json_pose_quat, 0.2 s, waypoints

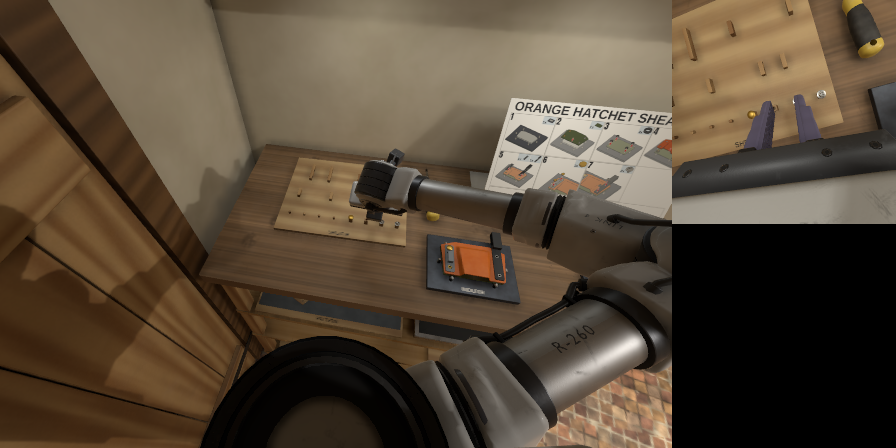R 706 -146 91, 50 -18 -85, -33 -94 0, 26. Base. Camera 244 -6 640, 61 -5 -79, -9 -100 0
{"arm": {"position": [0.706, -0.146, 0.091], "rotation": [0.046, 0.948, -0.161, 0.272], "gripper": 0.026}, "base": [0.000, 0.000, 0.000]}

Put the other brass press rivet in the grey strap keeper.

{"arm": {"position": [0.721, -0.105, 0.080], "rotation": [0.035, 0.955, -0.131, 0.262]}}
